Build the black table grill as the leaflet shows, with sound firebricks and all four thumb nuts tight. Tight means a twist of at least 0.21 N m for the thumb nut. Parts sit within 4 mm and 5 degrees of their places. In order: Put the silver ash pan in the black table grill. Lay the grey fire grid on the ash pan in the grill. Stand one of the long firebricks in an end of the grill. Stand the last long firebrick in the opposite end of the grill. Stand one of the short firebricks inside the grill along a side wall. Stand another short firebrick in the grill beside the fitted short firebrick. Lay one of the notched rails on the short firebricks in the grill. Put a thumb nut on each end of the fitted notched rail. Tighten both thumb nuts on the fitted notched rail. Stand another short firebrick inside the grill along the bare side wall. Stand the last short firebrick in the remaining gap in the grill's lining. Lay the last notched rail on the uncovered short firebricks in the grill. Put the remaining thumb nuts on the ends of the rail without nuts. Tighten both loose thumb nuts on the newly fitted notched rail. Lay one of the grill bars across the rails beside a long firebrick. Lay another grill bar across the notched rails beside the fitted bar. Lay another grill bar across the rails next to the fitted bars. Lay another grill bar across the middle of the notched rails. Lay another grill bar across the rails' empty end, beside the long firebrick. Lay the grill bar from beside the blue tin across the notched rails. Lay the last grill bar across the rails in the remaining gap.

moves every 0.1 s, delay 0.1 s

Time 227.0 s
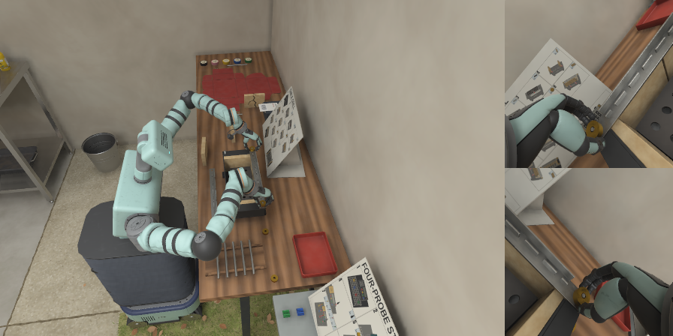C546 R513759449500600500600500509014t506525603i524552604m508553605e467716374 L502759533500600500400500501031t513483604i520439606m505439605e422722583

R498497501500519500500
R498497502500519500500t516538478i490482491
R498497503500519500500t517536478i489480490m497482490
R499497503500519499500
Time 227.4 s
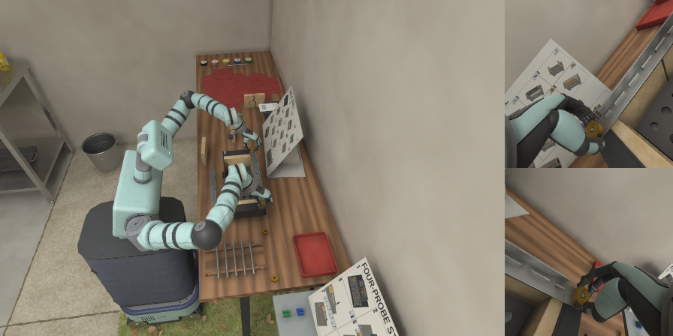C546 R513759449500600500598500480008t504529602i527550604m507550604e467711381 L502759533500600500400500501031t513483604i520439606m505439605e422722583

R499497503499519499500t520535478i489479489m497481489
R499497502499519500500
R498496503500519500500t515533481i494482492m498484491
R498496505500520500500
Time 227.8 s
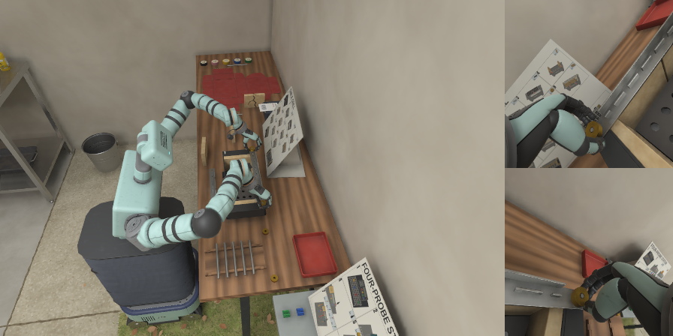C546 R513760448500600500589500454003t503533600i521551605m506545603e466706389 L502759533500600500400500501031t513483604i520439606m505439605e422722583

R499496506500519500500t514532481i495477491m498485492
R499496506500517500500t514525485m498484491
R497496506500511500500t513520488m497481490
Rt513520487i495481490m497479488
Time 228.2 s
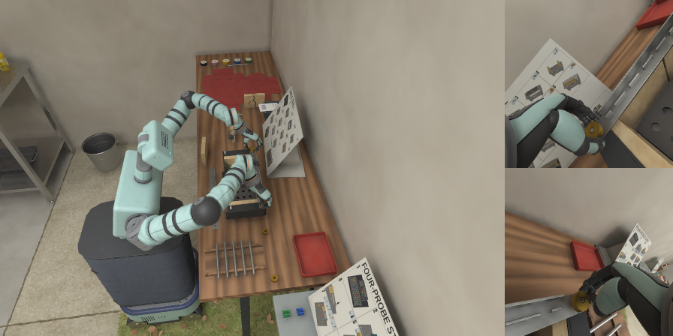C546 R514760448500600500573500432000t503546596i520546605m506548604e465701397 L502759533499600500400499501031t513483604i520439606m505439605e422722583

Rt514520487i496480490m497478488
Rt514521486m497478487
Rm497477487
Ri495479489
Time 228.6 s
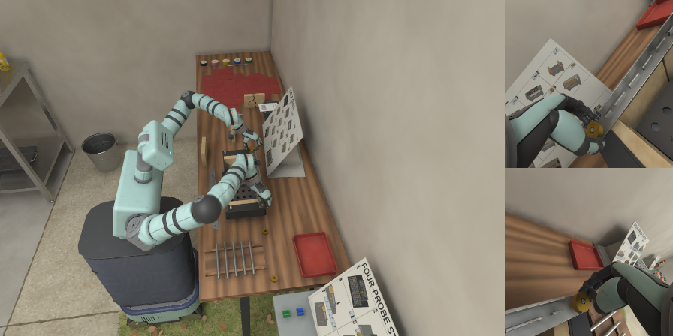C546 R515759448500600500572500431000t503549595i519546605m507548606e465701398 L502759533500600500400500501031t513483604i520439606m505439605e422722583

R493497504500500500500t514518488m496476486 L497498502
L495498503
hold
Ri494479489m496476485
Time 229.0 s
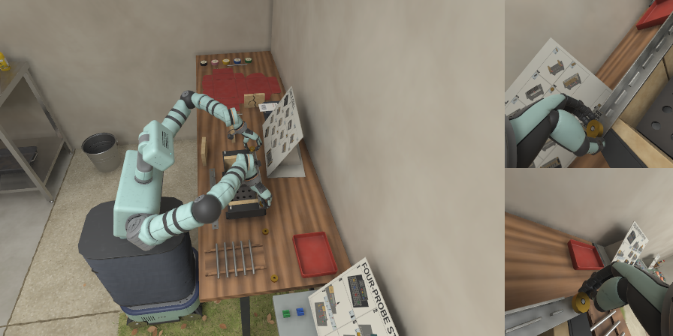C546 R515759448500600500572500430000t504552594i520545605m507547606e465701399 L502759534500600500400500501031t513483604i520439606m505439605e421722583

Rt513516488
hold
Rt512511494i495482491m496478488
R497497501500500500500t511504498i496486493m497483491
Rt510498502i497489495m498486493
Rt510492505i499493498m498491496
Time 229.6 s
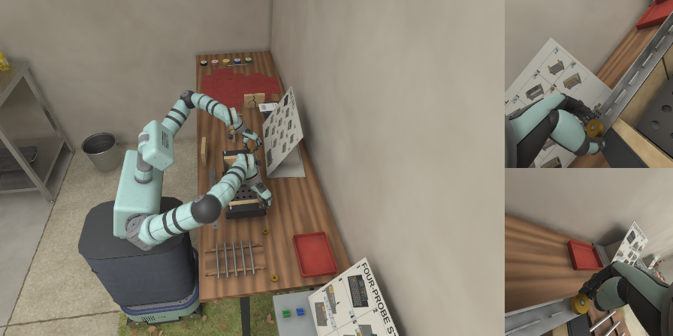C546 R515759448500600500571500430000t503551595i517544605m507546606e465701398 L501759534500600500400500501031t513483604i520439606m505439605e421722583

Rt510486506i502497499m500495498
Rt512487506m502495498
Rt506488505i500497499m500495498 Li500499500
Rt505484506i500501500m500501499
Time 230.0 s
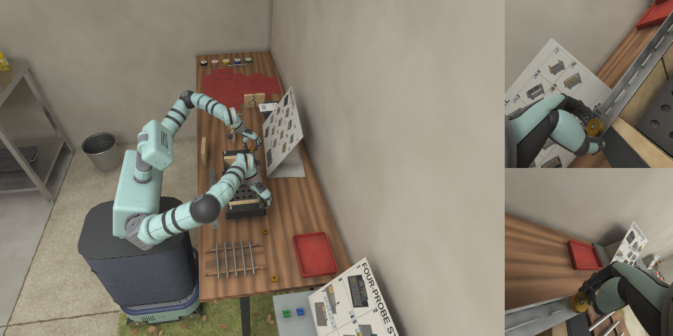C546 R514759448500600500572499430000t504545597i520546606m506548608e465701398 L501759534500600500400500501031t513483604i520439606m505439605e421722583

Rt504477506i501510500m500510499
Rt503472506i500514500m501517500
Rt504470507i499514499m499513499
Rt506468507i499508499
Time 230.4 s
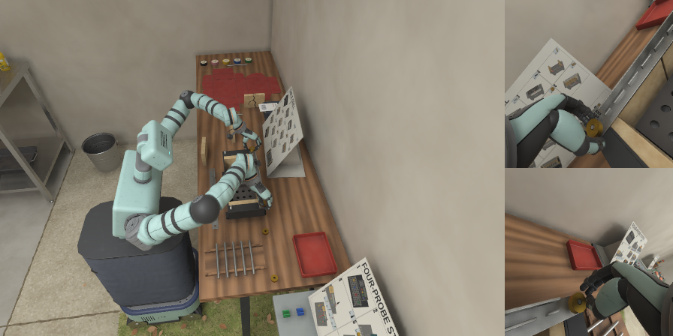C546 R514758447500600499572499430001t505541597i521553606m506555607e464701398 L501759534500600500400500501032t513483604i520438606m505439605e421722583

Rt509466507
Rt511463507m500500499
Rt513460506
Rt516458505
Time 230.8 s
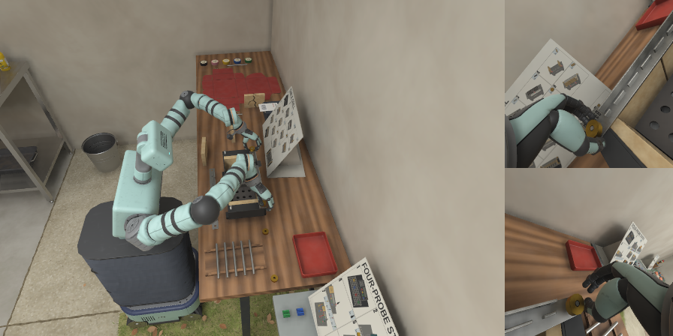C546 R515758446500600499572499430014t505535598i520561605m505562606e464701398 L501759533500600500400500501032t513483604i520438606m505439605e422722583

Rt519457503
Rt522456502
R496503511t523454500 L499498504
R496498512t522452499 L499493504
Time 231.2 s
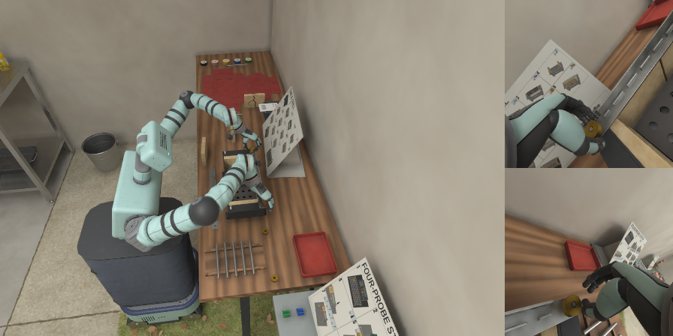C546 R515757445500600499572499430017t507532601i520561605m506562606e464701397 L501759533500600501400500501032t513483604i520438606m505439605e422723583

R496492512t521450498 L499487504
R495487512t521451497 L498484505
R496487507t506486498 L498485504
R498490499t491521502 L498490498
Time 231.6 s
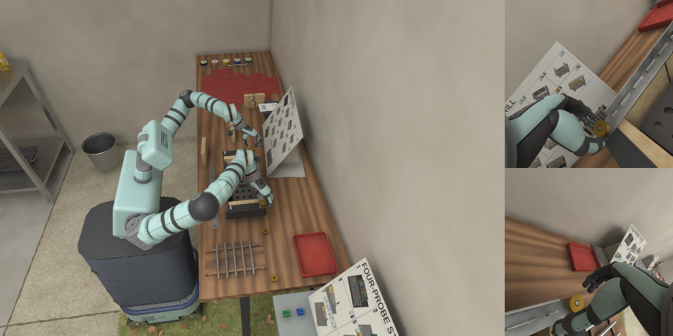C546 R514754450500600499572500431063t526487601i520561605m506562606e464699399 L501754535500600500400500500032t513483604i520438606m505439605e421721583

Rt488528504 L499495495
R500498496t491523501
Rt495512499
hold
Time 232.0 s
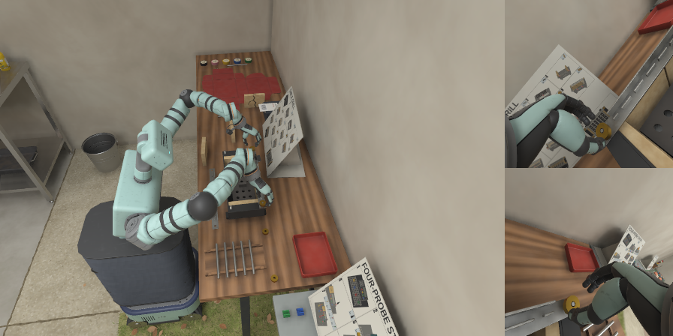C546 R514752448500600500572500430036t515513605i520561605m506562606e463698399 L501752534500600500400500501032t513483604i520438606m505439605e422720583

hold
Rt499501500 L500499499
hold
L500498498
